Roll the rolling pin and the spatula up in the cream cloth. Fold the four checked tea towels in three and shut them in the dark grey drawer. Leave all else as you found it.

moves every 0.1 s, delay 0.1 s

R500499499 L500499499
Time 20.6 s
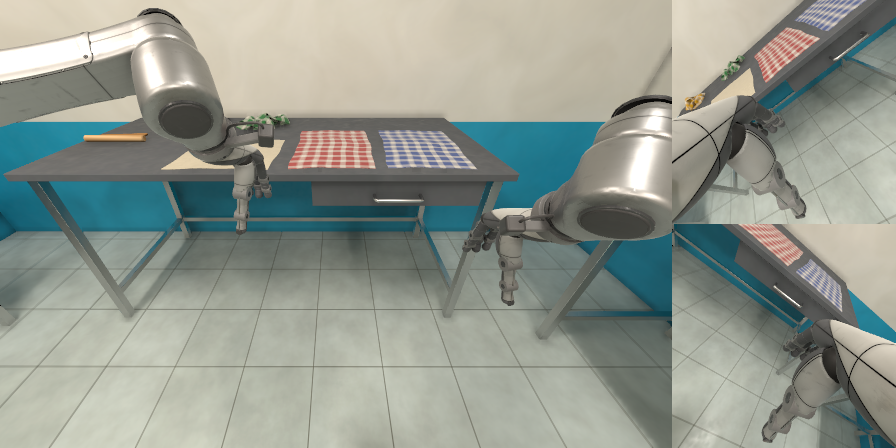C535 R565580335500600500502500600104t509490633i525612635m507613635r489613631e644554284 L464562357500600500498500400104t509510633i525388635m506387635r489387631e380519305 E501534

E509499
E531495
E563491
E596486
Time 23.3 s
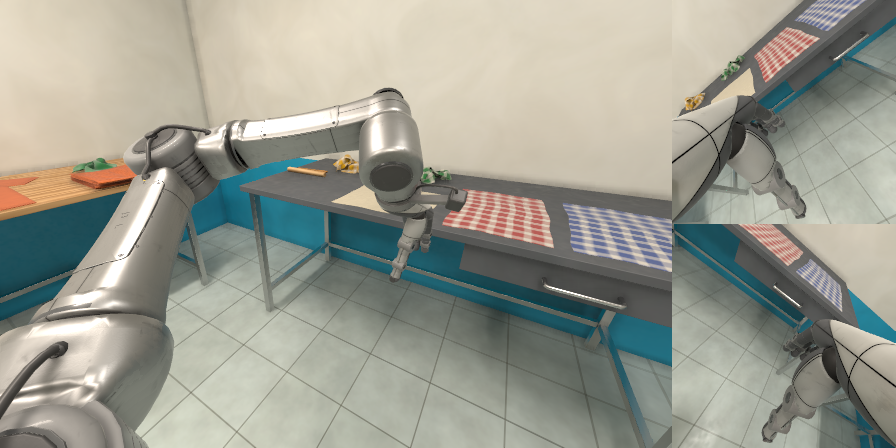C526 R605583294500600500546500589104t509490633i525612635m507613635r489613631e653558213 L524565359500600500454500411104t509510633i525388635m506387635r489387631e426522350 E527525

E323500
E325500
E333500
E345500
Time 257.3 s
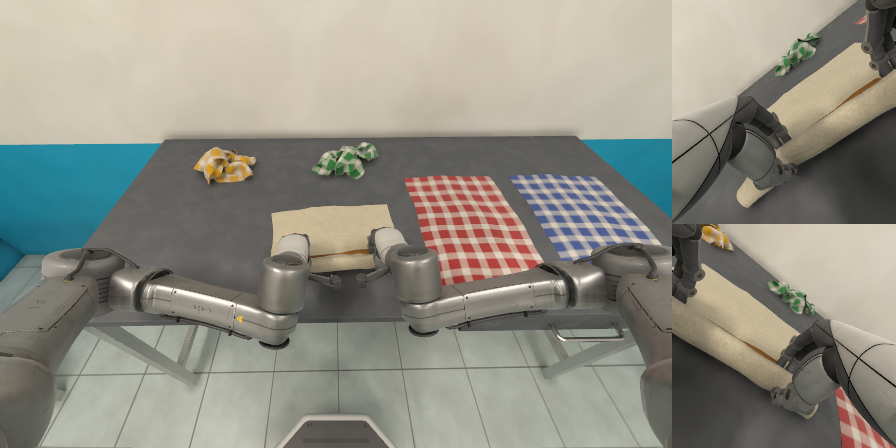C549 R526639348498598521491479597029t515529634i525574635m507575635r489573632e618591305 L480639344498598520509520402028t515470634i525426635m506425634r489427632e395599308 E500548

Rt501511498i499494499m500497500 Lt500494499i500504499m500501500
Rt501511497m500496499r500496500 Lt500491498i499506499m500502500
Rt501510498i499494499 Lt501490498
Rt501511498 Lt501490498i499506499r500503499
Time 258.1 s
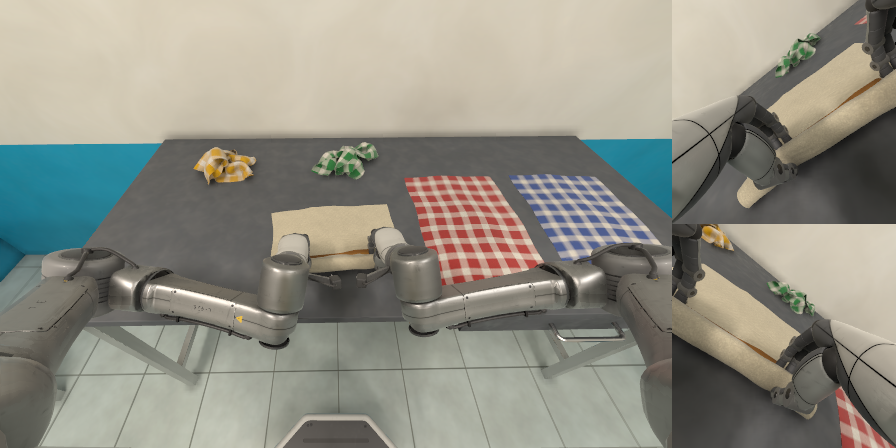C549 R526639348498598521491479597027t515530634i525574635m507574635r489572632e618591305 L480639344498598520509520403027t515470634i525427636m506426635r489427632e395599308 E500548

Rt501511497m500497499 Lt501488497
Rt501511498 Lt501488497
Rt501511498 Lt501488497r500503499
R500498500499500500500t501511498 L500498500499500500500t501488497
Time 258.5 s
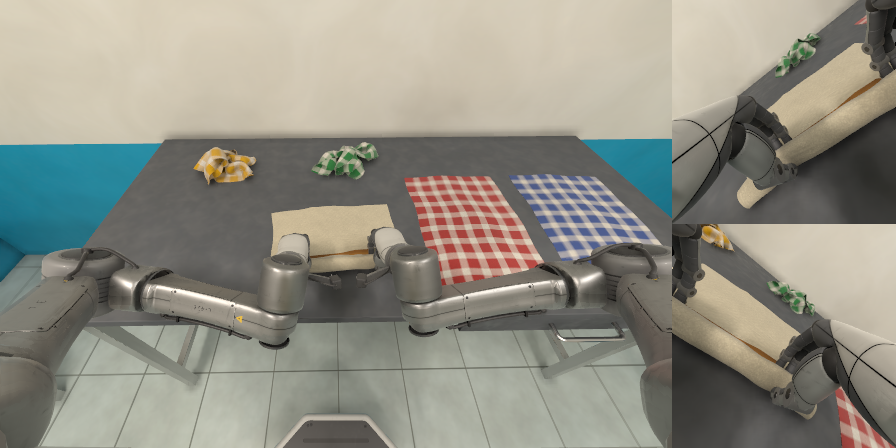C549 R526639348498598521491479597027t515530634i525573635m507574635r489572632e618591305 L480639344498598520509520402027t515470634i525427635m506427635r489428632e395599308 E500548

R500496501496500499500t501511497 L500495501496500499500t501488497
R500494502494500499500t501511497 L500493503494500499500t501488497e498490506
R499492503493500500500t500506499i499497500m500498500 L499492504493500499500t501488497
R499492504491500499500t500505499i499497500 L499493504491500499500t500492498i500506499m500501500
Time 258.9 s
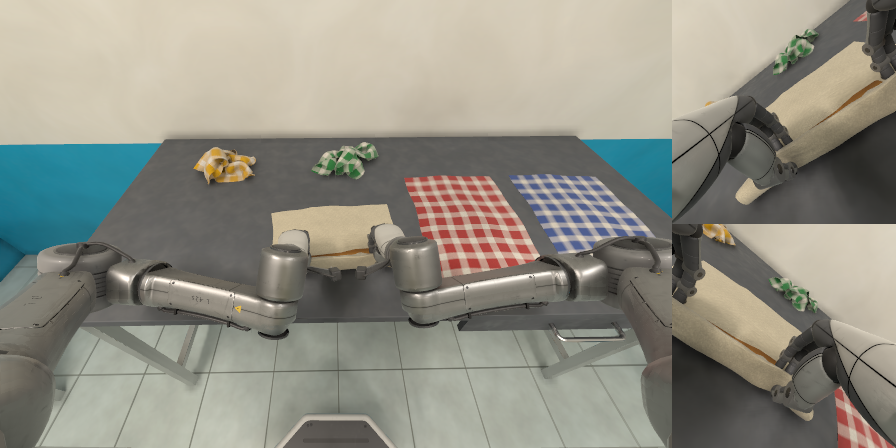C549 R526637349499599515491485598021t516535633i525572635m507572634r489569631e617588307 L480637345499599514509514401023t516467633i525428635m506428634r489430631e395597309 E500548

R500495505488500499500t500504499i500497499m500499500r500499500 L500495505488500499500t500496499
R500496506486500499500t500505499i500496499m500498500r500498500 L500497506486500499500t499497499r500501500
R500497506485500499500t500505499e495480513 L500497507486500499500t500496499i499503499m500501500
R500497507485500498500t500504499i500497500m500498500e494480514 L499498508485500499500t500495499i499503499m500502500
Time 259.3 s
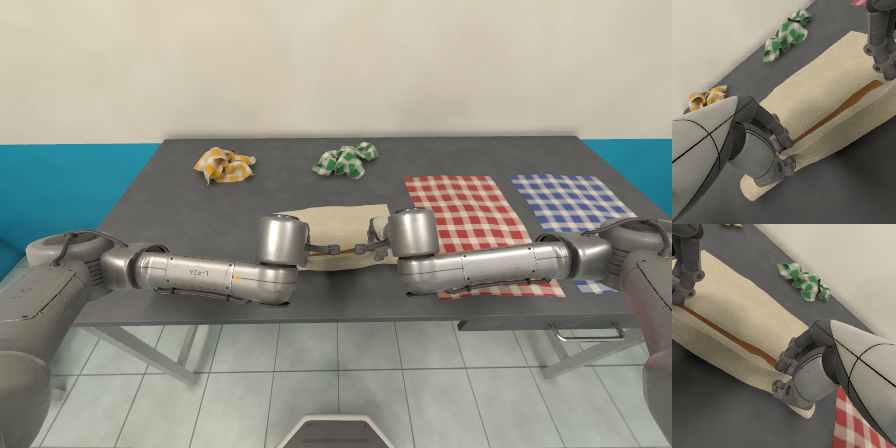C549 R526636350500600496491504599013t517540632i524567634m507570635r489567631e616582311 L480636346500600495509495401015t517462632i525433635m506428634r489431631e394592311 E500548

R499497508485500498500t499504499m500498500r500498500e493482513 L499498508485500499500t500496499r500501500
R499498508485500499500t499503500i500497500m500498500e491485512 L499498508485500499500t499496500i500503500
R500499507485500499500t499501500i500498500r500498500 L500499508486500498500t499497499m500501500
R500500507485500499500t499499501i500499500m500499500r500498500 L500500508486500498500t499497499m500502500r500501500
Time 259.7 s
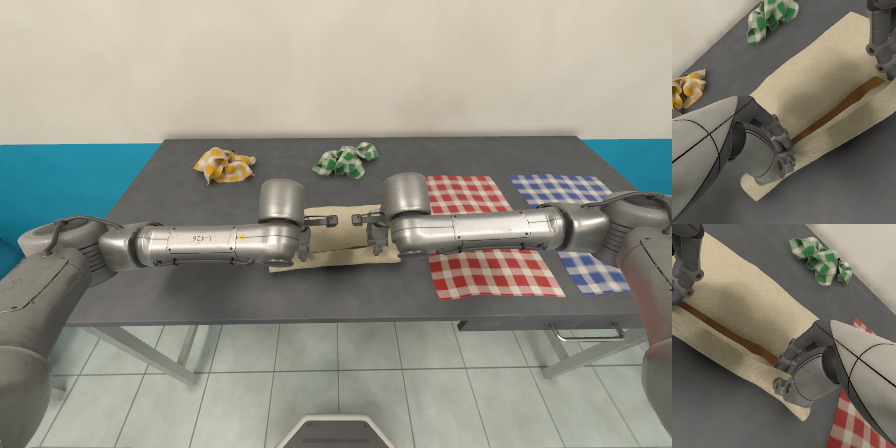C549 R526635353502596473491527596008t517543632i525565634m507568635r489565631e614574316 L480635349502596473509473404011t517459632i524435634m506430634r489432631e395588314 E500548

R500501508486500498500t499498501r500498500 L500501508485500499500t499498500
R499501508486500498500t499497501i500501500 L500502508485500499500t499501500i500501500e508491509
R500502508485500499500i500501501r500498500 L499502508486500498500t499502501i500499500m500499500
R500502508485500499500t499498501 L499503507486500499500t499502501
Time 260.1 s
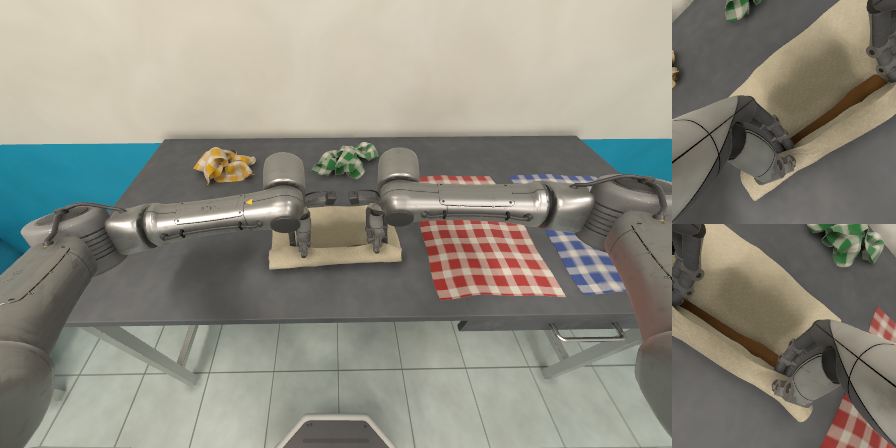C549 R526636355504588452492548587010t517540633i525565634m507567635r489563631e609570320 L480636352504588452508452413010t517460633i524436634m506432634r489433631e397584317 E500548

R500502507486500498500i500501501 L499503507485500499500t499502501m500499501
R499503506486500498500 L500503507485500499500i500499501
R499502506486500499500m500499501 L500503505486500499500t500501500
R500501503489500499500i500499500r500499500 L500501503489500499500
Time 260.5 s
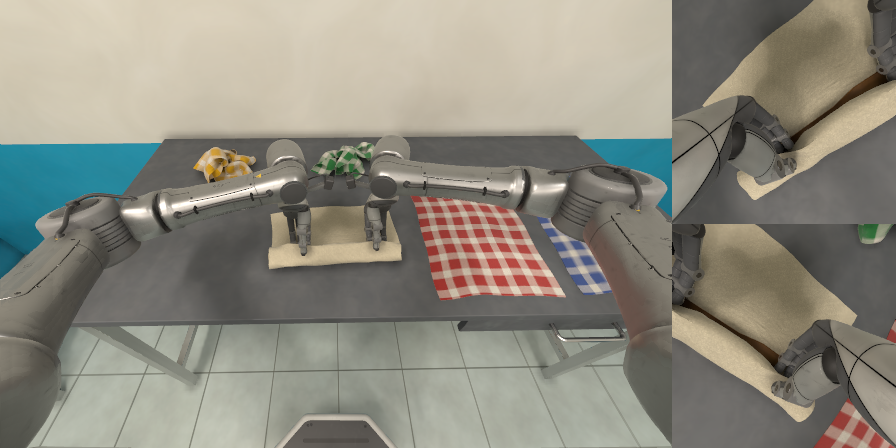C549 R525637358506575434493566574012t516538634i525566636m507567635r489562631e601569325 L480637354506574433507433426014t516463634i524434635m506432635r489433631e402583320 E500548

R500500501
R500499499499500500500m500499500
Rr500499500
hold
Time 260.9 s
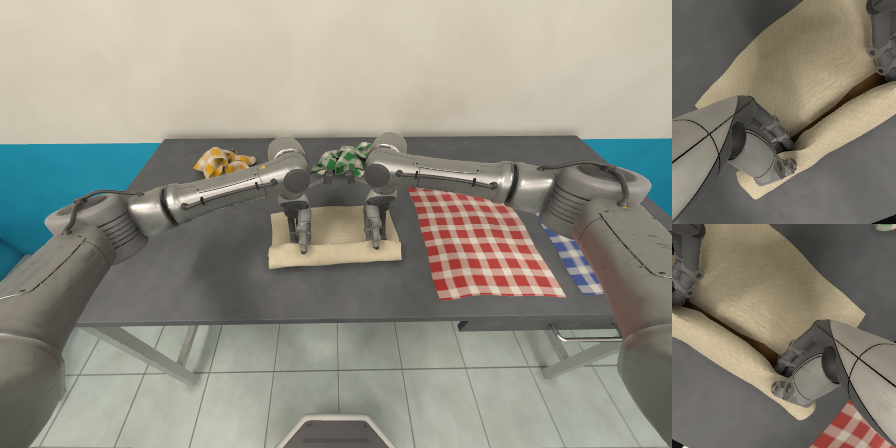C549 R525637358506569428493572569011t516538634i525565636m507566635r489561631e598569326 L480637355506569428506428431014t516463634i524434635m506433635r489433631e404582322 E500548

Lt500501501
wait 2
Lt500499500m500499501
R501498498501500500500r500501500 L500499498501500500500m500498501r500499500
R501497497503500500500t499497500i500502500m500502500r500505500 L500498497503500500500t500502500i501498500r500498500
